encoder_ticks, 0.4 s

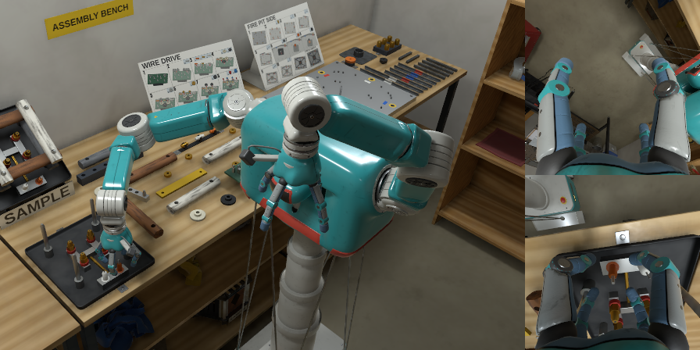R joints 56 54 -58 92 -105 85 -81, 491 -291 62, 2 1 -100, 60 -80 0, 64, tips 0 -39 123, 39 0 123, 0 39 123, -39 0 123. L joints 139 53 -102 59 -47 116 -54, 434 237 576, 0 0 -100, 0 -100 0, 126, tips 0 73 123, 73 0 123, 0 -73 123, -73 0 123. Torso joints 517. Base. Camera 1054 687 1240, -60 -51 -62, -68 73 6
2683,2662,1385,3090,850,3020,1127,64,0,-39,123,39,0,123,0,39,123,-39,0,123,3635,2656,890,2719,1518,3363,1433,126,0,73,123,73,0,123,0,-73,123,-73,0,123,517,0,0,2048

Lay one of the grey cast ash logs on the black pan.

2749,2658,1405,3123,894,3090,1176,64,0,-39,123,38,0,123,0,39,123,-39,0,123,3635,2655,890,2719,1518,3363,1432,126,0,73,123,73,0,123,0,-73,123,-73,0,123,517,0,0,2048
